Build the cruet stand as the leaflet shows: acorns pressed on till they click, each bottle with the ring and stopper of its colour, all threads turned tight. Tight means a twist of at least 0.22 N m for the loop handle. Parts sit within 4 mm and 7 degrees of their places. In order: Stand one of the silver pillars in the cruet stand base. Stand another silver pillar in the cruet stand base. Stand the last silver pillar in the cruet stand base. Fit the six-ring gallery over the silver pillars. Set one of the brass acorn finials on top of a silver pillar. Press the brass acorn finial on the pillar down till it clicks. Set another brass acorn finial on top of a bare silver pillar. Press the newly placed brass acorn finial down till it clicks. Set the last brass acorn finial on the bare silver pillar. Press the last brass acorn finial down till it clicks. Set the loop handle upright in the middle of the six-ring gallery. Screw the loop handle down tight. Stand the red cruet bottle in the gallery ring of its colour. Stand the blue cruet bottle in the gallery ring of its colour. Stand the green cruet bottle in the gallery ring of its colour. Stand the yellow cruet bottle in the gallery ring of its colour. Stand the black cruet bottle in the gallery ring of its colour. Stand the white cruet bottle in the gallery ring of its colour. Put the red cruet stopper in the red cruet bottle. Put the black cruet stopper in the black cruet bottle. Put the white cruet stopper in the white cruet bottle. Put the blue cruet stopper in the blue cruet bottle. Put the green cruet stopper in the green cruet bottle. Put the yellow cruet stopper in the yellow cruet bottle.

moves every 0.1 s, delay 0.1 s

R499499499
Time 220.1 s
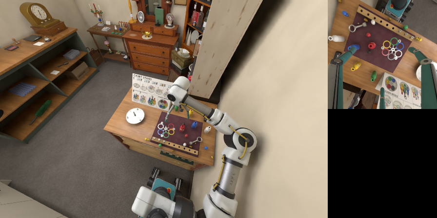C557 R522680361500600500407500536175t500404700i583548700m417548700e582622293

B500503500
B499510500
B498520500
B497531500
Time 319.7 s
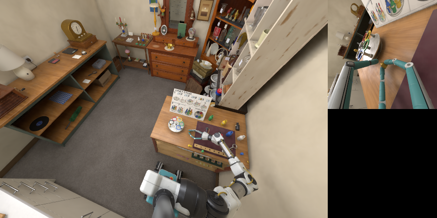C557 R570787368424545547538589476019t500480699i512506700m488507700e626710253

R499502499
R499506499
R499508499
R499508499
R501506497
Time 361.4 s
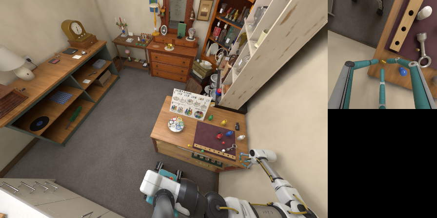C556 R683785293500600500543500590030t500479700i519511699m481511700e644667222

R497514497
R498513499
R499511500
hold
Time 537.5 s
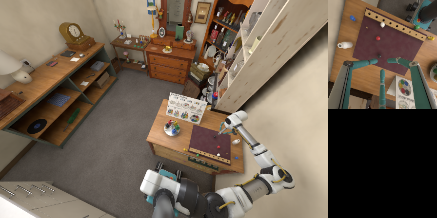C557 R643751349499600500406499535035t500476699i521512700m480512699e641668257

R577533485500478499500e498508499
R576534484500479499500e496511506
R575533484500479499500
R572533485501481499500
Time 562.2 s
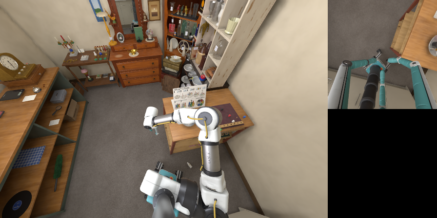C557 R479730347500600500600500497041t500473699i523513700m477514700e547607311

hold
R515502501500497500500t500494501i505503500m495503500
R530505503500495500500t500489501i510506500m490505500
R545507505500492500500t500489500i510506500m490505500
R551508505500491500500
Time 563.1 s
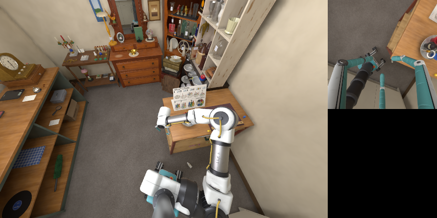C557 R505735351500600500599500513066t500460699i534520700m466520700e568608310

R564513501500488500500
R565514499500488499500
R566514496500488499500e548507485
R567515493500488499500e548507482
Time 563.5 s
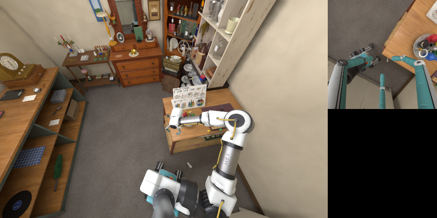C557 R530740351500600500596500529066t500460699i534520700m466520700e584610306

R568517489500487500500e559518478
R569519484500487500500e576537472
R569521480500486500500e587556464
R569523477500486500500e588568455
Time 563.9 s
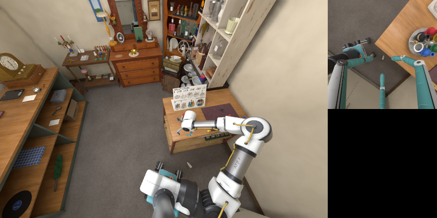C557 R553747346499600500590501543066t500460699i534520700m466520700e607619297

R567525473500486499500e579570448
R565528470501487499500e565562444
R561532466501487499500e554555440
R558536463500487499500e545554438
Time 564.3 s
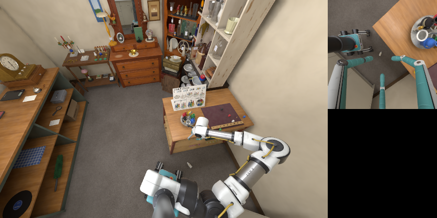C557 R572755338499600500584501555066t500460699i534520700m466520700e630641280

R553540461500486499500e537552438
R549543460500486499500e530548440
R544548459500486499500
R538551460500487499500e516539448
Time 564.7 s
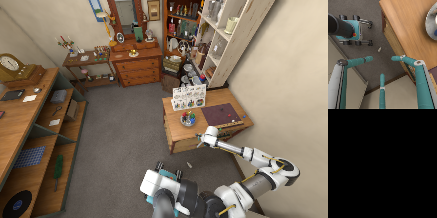C556 R591772324500600500572500569066t500460699i534520700m466520700e640657261

R532556462500487500500e510539456
R527558465500487500500e506537463
R522560469500487500500e502536472
R517560474501488499500
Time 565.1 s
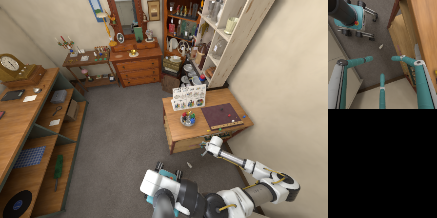C556 R600791313499600499561501579066t500460699i534520700m466520700e643669249

R511561480501488499500
R507561485501489500500
R503560490500489500500e492533504
R501559494500489500500
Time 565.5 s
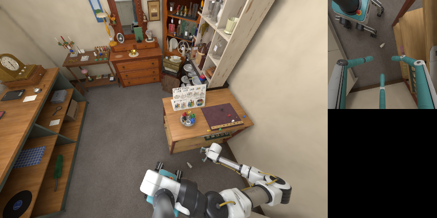C556 R603812308500600499550501587066t500460699i534520700m466520700e641679248

R499557497501490500500
R497555499501490500500
R496552500501491500500
R496547501501492499500
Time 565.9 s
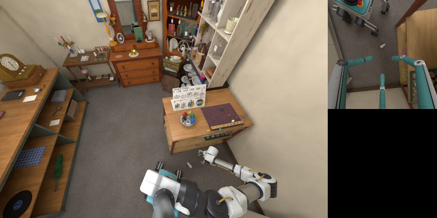C556 R603829308499600500541501591066t500460699i534520700m466520700e637691253

R496532500501494499500
R497516500
R499504500500499500500
hold
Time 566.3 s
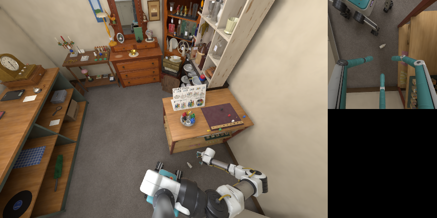C556 R602837308500600500536500593066t500460699i534520700m466520700e634696255

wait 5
R499498500
hold
hold
R498499500
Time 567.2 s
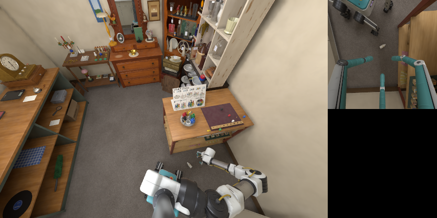C556 R602837308500600500537500593066t500460699i534520700m466520700e634696256

R498502500e500506496
R498507500e500514492
R499513499e500523488
R500518498e500529486
R500522499e499534486
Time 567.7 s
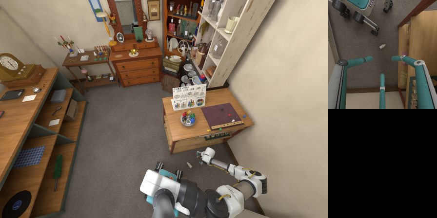C556 R602837308500600500537500593066t500460699i534520700m466520700e634699253

R499527499e498537487
R499532500e496540489
R499532499e496538491
R499528499e498534492
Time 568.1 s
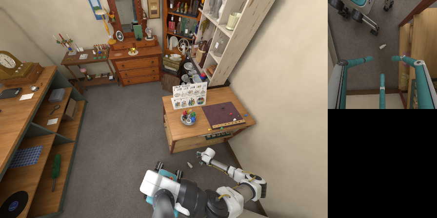C556 R602838307500600500537500593066t500460699i534520700m466520700e632704248

R498526499e499532493
R498524499e500531493
R498525499e500532494
R499526499e500532494
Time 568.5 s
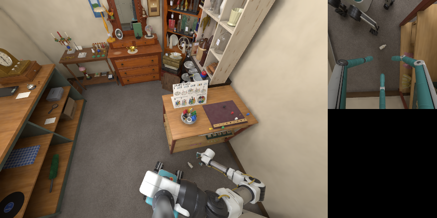C556 R601839305500600500537500593066t500460699i534520700m466520700e631704245

R499526499e500532494
R499527499e500532495
R499525500e500532495
R499527499e500533495
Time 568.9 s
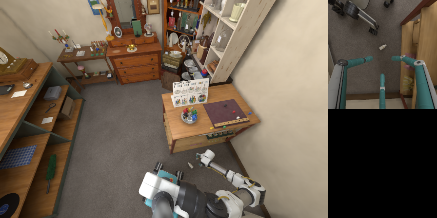C556 R600839302500600500537500593066t500460699i534520700m466520700e630706240

R500526499e501532495
R500528499e500533495
R499526499500500500500e500532496
R498525499e500531496
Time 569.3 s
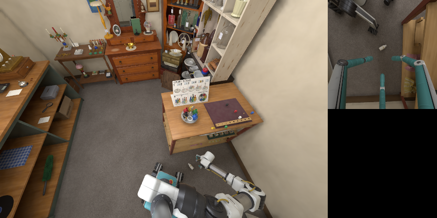C556 R599839298500600500537501593066t500460699i534520700m466520700e629709235

R499524500e501529497
R499525499e501530497
R499525499e501530497
R499525499e501531496
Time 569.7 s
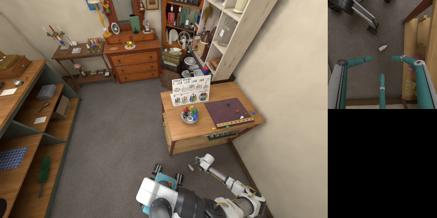C556 R596840293499600499537501593066t500460699i534520700m466520700e627710229

R499525500e501531496
R499525499e501531496
R499525499e501531497
R500524499e501531497
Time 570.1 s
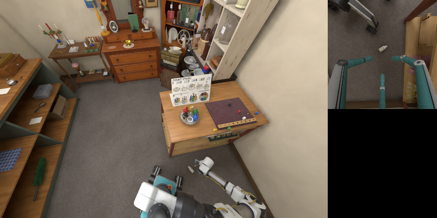C556 R593839285499600499537501593066t500460699i534520700m466520700e624711219

R499525500e501532497
R499525500e501532496
R499526500e500533496
R500524501e500532496
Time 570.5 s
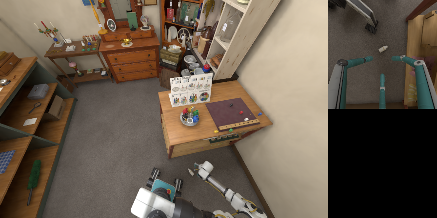C556 R590839277499600499537501593066t500460699i534520700m466520700e622713210

R500521501e501530495
R500516501e502527494
R500510501e501522494
R500505501e499515494
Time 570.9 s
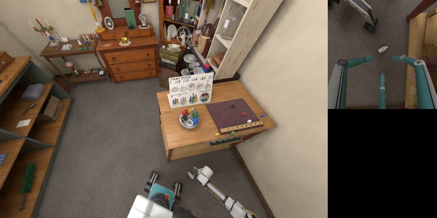C557 R586836267499600499537501593066t500460699i534520700m466520700e618713198

R500501501501500499500
hold
hold
hold
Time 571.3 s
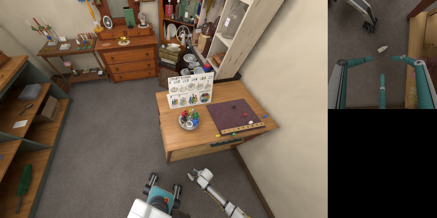C557 R586835265500600500536500593066t500460699i534520700m466520700e617712194

hold
R499502499e498505499
R499508498499500500500e496513496
R499516497e495524493
R498525496e495532492
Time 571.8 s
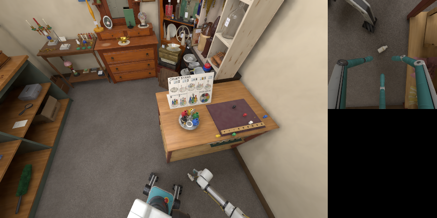C556 R585836262500600499537501593066t500460699i534520700m466520700e615714191

R498531497e494538493
R498533498500500500500e494539494
R499532498e495537496
R499529499500500500500e497534497
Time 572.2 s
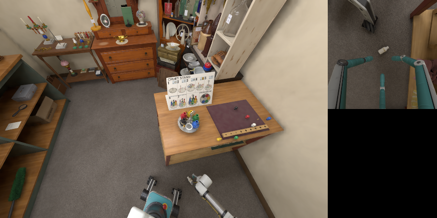C557 R579836249499600499536501593066t500460699i534520700m466520700e608715176

R499528499e498532498
R499526499e498531498
R499524499500500500500e499529498
R500523500e499529498
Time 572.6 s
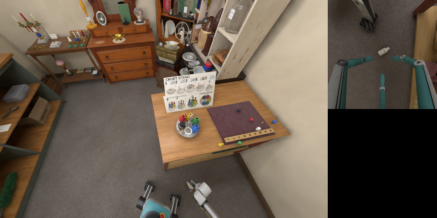C557 R574833235499600499536502593066t500460699i534520700m466520700e602714162

R500524500e499529498
R500525500e498530498
R500524500e498530498
R500523502e497531497
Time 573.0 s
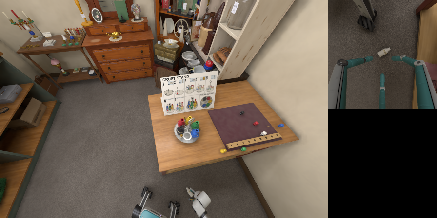C557 R569829221499600498537502593066t500460699i534520700m466520700e596711147

R501521503501500499500e497530496
R501516503e497527496
R501508504e495520495
R501502503501500499500e495512496
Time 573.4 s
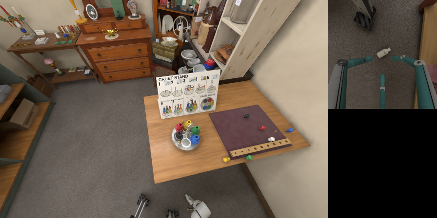C557 R564823209500600499537501593066t500460699i534520700m466520700e590709132

hold
hold
hold
R498512502499516499500
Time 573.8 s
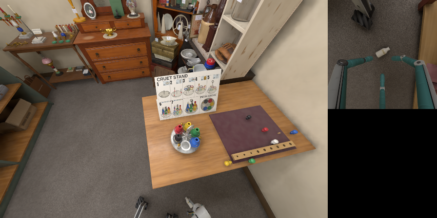C557 R564822207500600500537500593066t500460699i534520700m466520700e589708129

R496523504498534498500
R494533506498551497500
R494535507498558495500
R494534506498561494500e442542507
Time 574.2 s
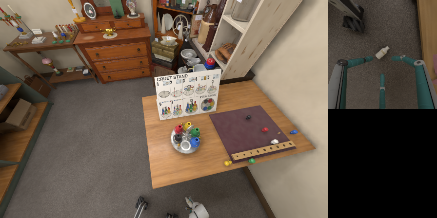C557 R562831209502600497575500566066t500460699i534520700m466520700e576719130

R494533506498562493500e440539511
R494532506499563493500e438536513
R494532506500563492500e436533517
R494533506500563491500e436530521
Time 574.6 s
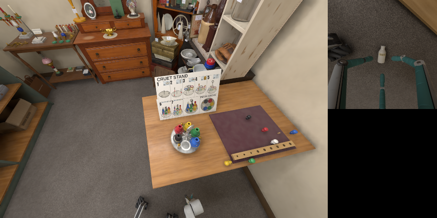C557 R561842211505600492600495500066t500460699i534520700m466520700e556731133

R494534506501562490500e438525527
R494536505501561489500e442521532
R495536505502556489500e449517535
R496531503501539492500
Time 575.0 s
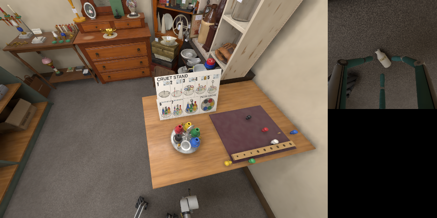C557 R560854213509599488575485436066t500460699i534520700m466520700e537739143

R498524502501521495500
R499513500
hold
hold
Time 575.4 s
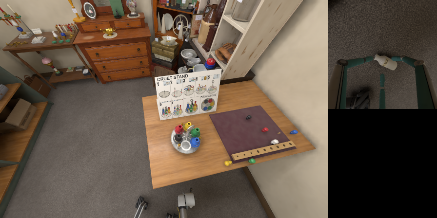C557 R560860213511598486561482423066t500460699i534520700m466520700e532740148

hold
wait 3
R500500500
hold
hold
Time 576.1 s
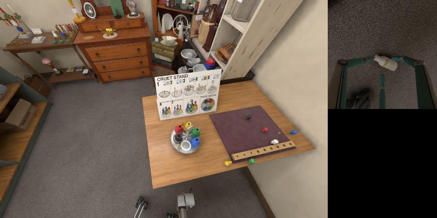C557 R560860213511598486561482423066t500460699i534520700m466520700e532740148

R500499500
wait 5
R500504498
R501509497500500501500
R500514497
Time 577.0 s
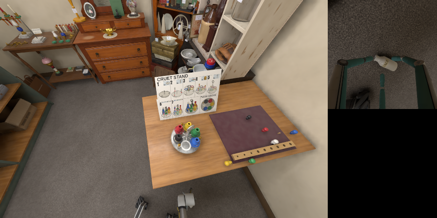C557 R560861213511598486562482423066t500460699i534520700m466520700e532741148

R500515498
R500516499
R500515500
R500513501
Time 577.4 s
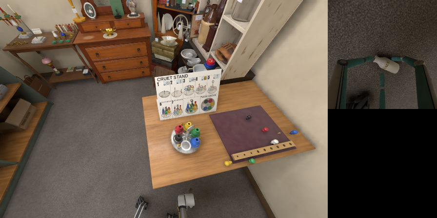C557 R560867212510599486562483423066t500460699i534520700m466520700e532741152

R499511500
R500507500
hold
hold
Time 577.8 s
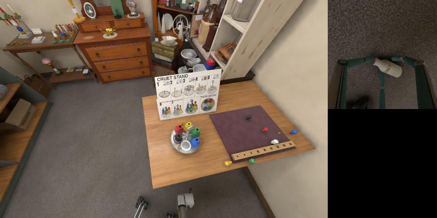C557 R560871212510599486562483423066t500460699i534520700m466520700e532741154

hold
R499499501
R499499502
hold
hold
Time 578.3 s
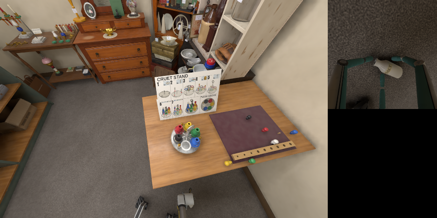C557 R560871212510599486562483423066t500460699i534520700m466520700e532741155

hold
R500498500i489494500m511494500
Ri489493500
Ri490494500m511494500
Rm505497500
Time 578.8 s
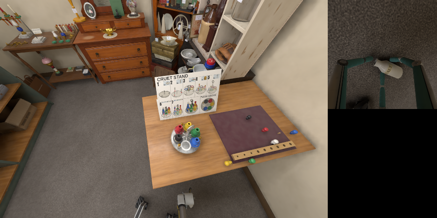C557 R560871213510599486562483423052t500460699i525514700m475515700e532741155

R500499500i493496499m507496499
Ri490495497m510495498
Ri487495496m513495497
Ri485496496m515495497
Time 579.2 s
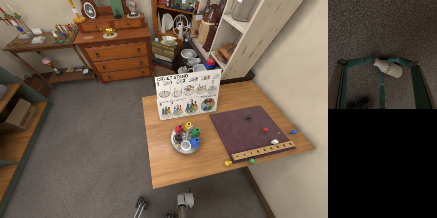C557 R560871212510599486562483423049t500460699i524511700m476511700e532741155

Ri483497496m517497496
Ri482499496m519498495
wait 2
R500491500
R500483500e503499489
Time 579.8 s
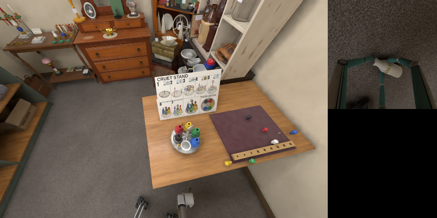C557 R560871213510599486562483423049t500460699i523512700m477512700e532741155

R500477500e503498485
R500477499e503498486
R499479500e501498489
R500482499
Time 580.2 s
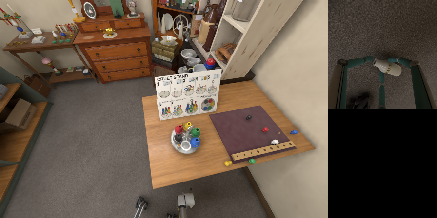C557 R560864212510599487562483423048t500460699i523512700m477512700e533741149

R501487500
hold
R500497500
hold
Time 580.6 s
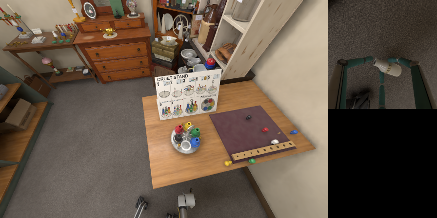C557 R560861212510599486562483423048t500460699i523512700m477512700e533740148

hold
R500489499500489499500
R501478497500478499500
R502466495500466499500e524490468
R502460494500460500500e533486463
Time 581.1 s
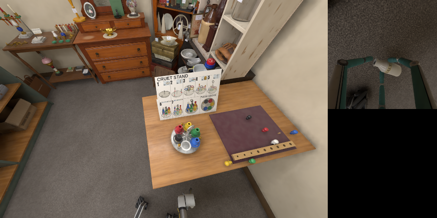C557 R560855212513598489575483437048t500460699i523512700m477512700e536739142

R502456493500454500500e542482462
R502453492500451500500e547477463
R503451492500449500500e553472465
R503450492499448501500e558467470
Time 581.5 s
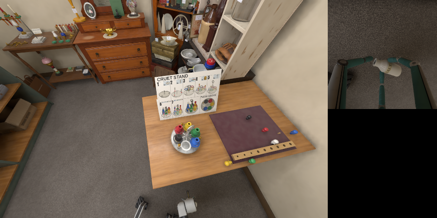C557 R562843211517598496596482478048t500460699i523512700m477512700e550732129

R504450491499448501500e562462475
R504450492499448500500e564458480
R504453492500451500500e562455485
R503456493500454500500e559454491
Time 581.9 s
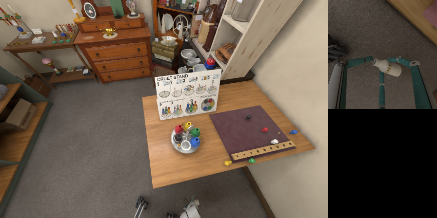C557 R563827209516598506592482536048t500460699i523512700m477512700e571719122

R504460494500458501500
R503465494500464501500
R502476496500476500500
hold
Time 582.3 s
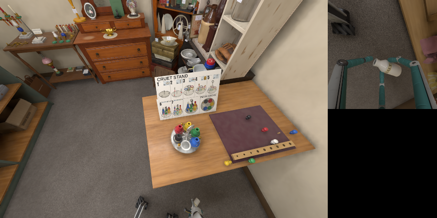C557 R564814208511599513565483574048t500460699i523512700m477512700e586705120

R499495500500496500500
R500498500
hold
hold
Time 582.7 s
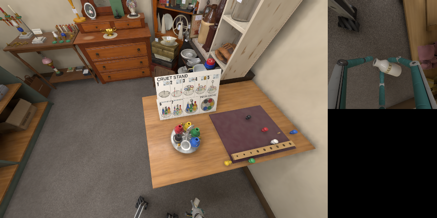C557 R564812208510599514560483578048t500460699i523512700m477512700e587704120

R500498500
R500495501e497500499
R500491501e495498497
R500486502e492495495
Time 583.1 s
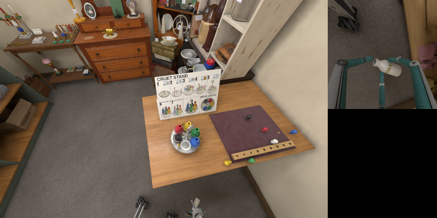C557 R564812209510599514560483578048t500460699i523512700m477512700e587705121

R500482502501500499500e491492494
R500478502e491488494
R500475500e491484494
R500471500e491481494
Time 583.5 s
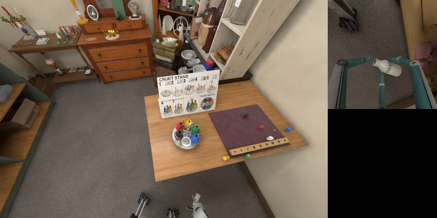C557 R569815221511598514560482578048t500460699i523512700m477512700e588712130

R500467501e491479494
R500464501e492477493
R500464500e493476494
R499465500e493476494
